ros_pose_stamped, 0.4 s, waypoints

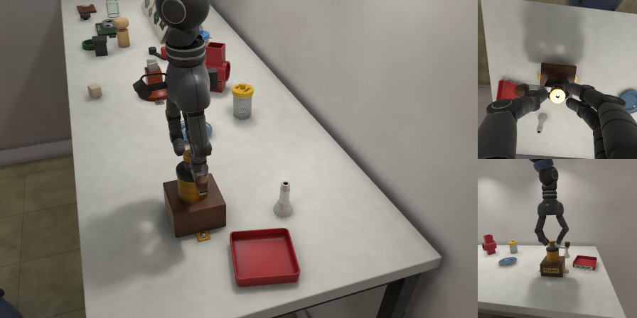R 681 -483 155, 0 0 -100, 18 98 0, 34, tips 0 -29 176, 15 27 178, -15 27 178. Base. Camera 408 -1071 618, 43 68 -59, 85 -53 2
pose: {position: {x: 0.6812, y: -0.4830, z: 0.1551}, orientation: {x: 0.092, y: 0.996, z: 0.002, w: 0.001}}
gripper: {position: 0.0335}
thumb: {thumb_x: 0.0000, thumb_y: -0.0285, thumb_z: 0.1763}
index: {index_x: 0.0152, index_y: 0.0275, index_z: 0.1781}
middle: {middle_x: -0.0152, middle_y: 0.0275, middle_z: 0.1781}
base: {forward: 0.0000, left: 0.0000, turn_left: 0.000}

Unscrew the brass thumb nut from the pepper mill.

pose: {position: {x: 0.6792, y: -0.4829, z: 0.1551}, orientation: {x: 0.465, y: 0.885, z: 0.002, w: 0.001}}
gripper: {position: 0.0334}
thumb: {thumb_x: 0.0000, thumb_y: -0.0284, thumb_z: 0.1763}
index: {index_x: 0.0152, index_y: 0.0273, index_z: 0.1781}
middle: {middle_x: -0.0152, middle_y: 0.0280, middle_z: 0.1781}
base: {forward: 0.0002, left: 0.0001, turn_left: 0.000}
